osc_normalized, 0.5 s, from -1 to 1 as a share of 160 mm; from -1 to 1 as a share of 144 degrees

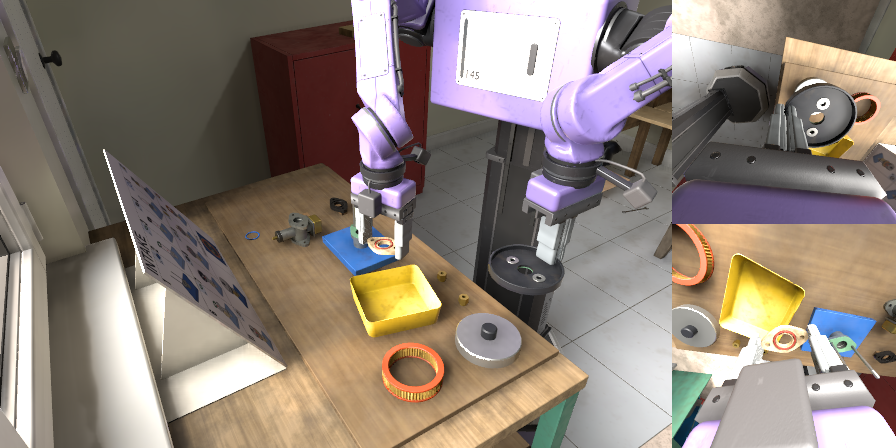R 509 26 127, -1 -1 -100, 11 -99 0, 65. L 421 268 176, 0 0 -100, 96 -27 0, 4. Base. Camera 1010 464 606, -56 -62 -55, -71 70 -6

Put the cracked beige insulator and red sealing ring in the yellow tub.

[0.095, 0.165, -0.192, 0.002, 0.001, 0.035, -0.18, 0.000, 0.000, 0.000, 0.000, 0.000, 0.000, 1.00, 0.000, 0.000, 0.000]
